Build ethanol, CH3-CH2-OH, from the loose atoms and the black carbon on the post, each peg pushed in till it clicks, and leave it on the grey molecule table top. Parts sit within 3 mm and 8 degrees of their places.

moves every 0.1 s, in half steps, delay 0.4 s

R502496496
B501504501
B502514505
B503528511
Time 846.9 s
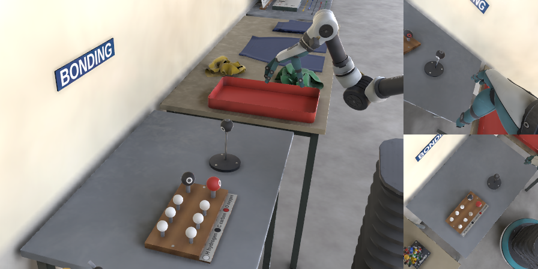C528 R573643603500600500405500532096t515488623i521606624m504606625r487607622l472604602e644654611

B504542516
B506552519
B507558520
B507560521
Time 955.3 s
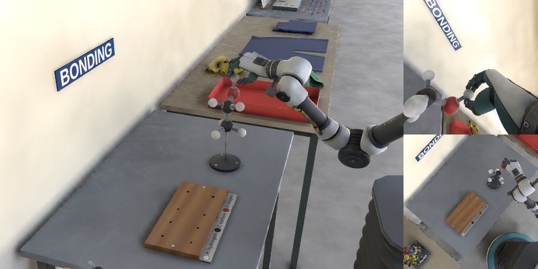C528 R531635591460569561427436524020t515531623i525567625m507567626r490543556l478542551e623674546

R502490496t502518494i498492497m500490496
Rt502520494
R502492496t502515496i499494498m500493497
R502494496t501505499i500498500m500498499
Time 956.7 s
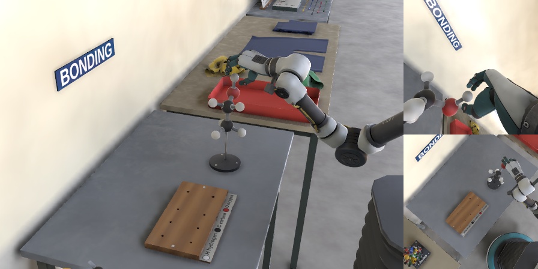C528 R530634591461570559425438524040t515518625i524574626m506574625r490541561l478541554e621672546

Rl500500502
hold
Rl501499502
R506488492t500495500i500505500m500505500
R513474479
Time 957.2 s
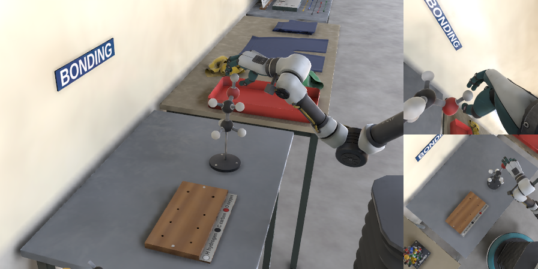C528 R531634591461570559425438524040t515519625i524574625m506574625r490540566l478540558e621673547

R521458465
R526446454
R530440450
R532440450
R529448456
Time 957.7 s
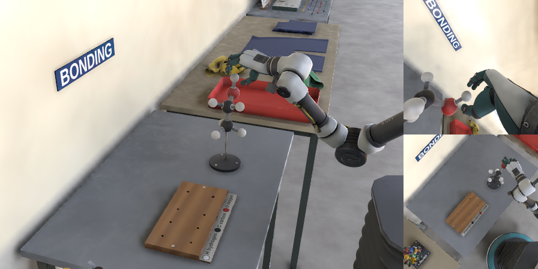C528 R532632590461570559426438524047t515516625i524578625m506578625r490540566l479539559e620672546

R526458463
R519472475
R509486489
hold
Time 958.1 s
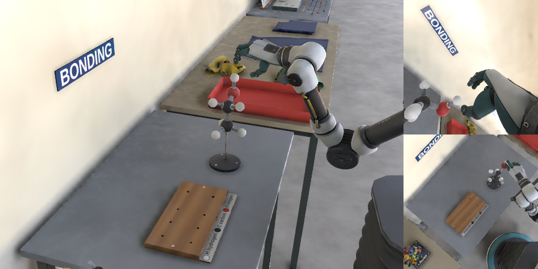C528 R538621580461570559426438524049t515515624i524579625m506579625r490540566l479539559e611671540

hold
hold
hold
hold
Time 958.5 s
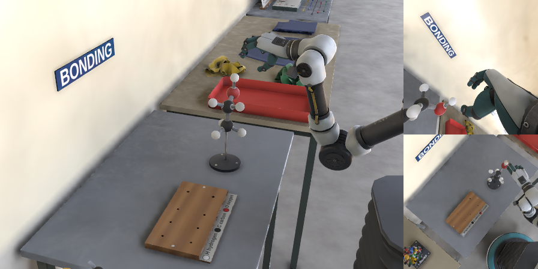C528 R542615575461570559425438524049t515515624i524579625m506579625r490540566l479539559e605669536

hold
hold
hold
hold
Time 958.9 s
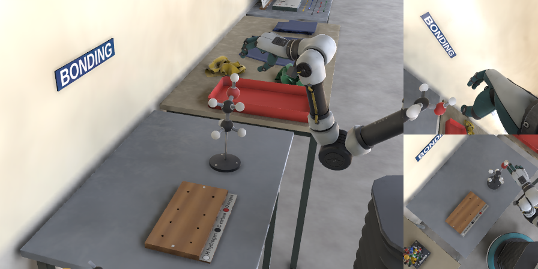C528 R542615575461570559425438524049t515515624i524579625m506579625r490540566l479539559e605669536

hold
hold
hold
hold
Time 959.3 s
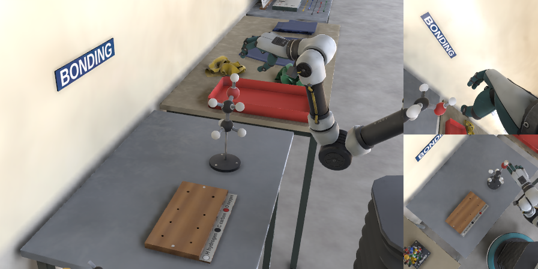C528 R542615575461570559425438524049t515515624i524579625m506579625r490540566l479539559e605669536

done
